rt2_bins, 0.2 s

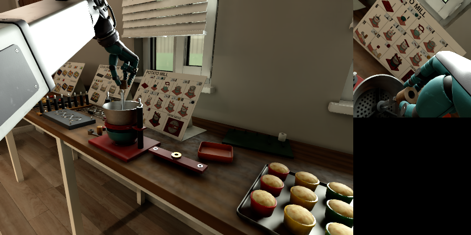R 681 352 248, 0 1 -100, 100 -5 0, 20, tips 15 27 122, 24 61 123, 6 63 123, -8 28 69, -17 30 59. Base. Camera 226 -151 331, 81 50 -30, 53 -85 4

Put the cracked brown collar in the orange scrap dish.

0 138 104 132 128 128 128 241 127 129 128 128 128 128 128 128 128 128 129 127 128 128 128 128 128 128
